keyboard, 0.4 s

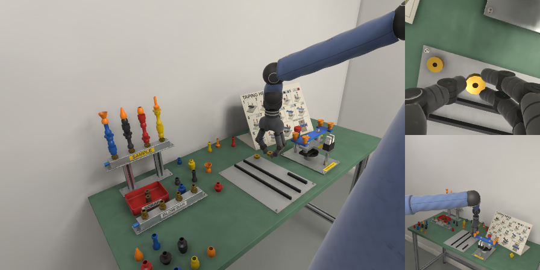R 269 572 950, 0 100 0, 76 1 -65, 18, tips 0 -20 177, 15 21 178, -15 21 178. Base. Camera 1495, -3 44 90, 100 7 0

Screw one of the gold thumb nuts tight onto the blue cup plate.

> d18 r85 s1 x15 thumb 0 2 -1 index 0 -3 0 middle 0 -1 -1
